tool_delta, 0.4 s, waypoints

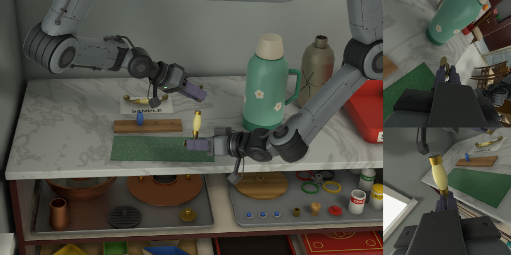R 34 935 1442, -82 32 47, 56 33 76, 7. L 51 870 1598, 81 55 18, 51 -52 -69, 14. Base. Camera 1043, 2 52 85, 100 -3 0

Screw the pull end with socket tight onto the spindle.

R522538522500500500493 L525509484493532493487 B500500500
